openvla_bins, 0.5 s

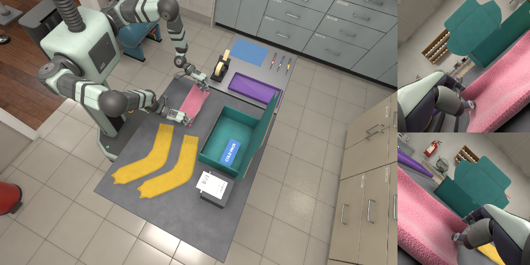R -59 -55 1038, 50 43 75, 79 12 -60, 11, tips 13 24 104, 13 57 106, 6 37 57, -8 34 51. L 33 -243 1136, 35 72 60, -80 -10 59, 11, tips 13 -23 105, 13 -57 105, 6 -37 57, -8 -34 51. Base. Camera 929, 5 -44 -89

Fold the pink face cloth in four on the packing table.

128 128 128 128 128 128 106 128 122 128 128 129 128 128 128 129 128 127 130 128 128 128 128 128 128 103 128 132 128 128 127 128 128 127 130 128 128 130 128 128 128
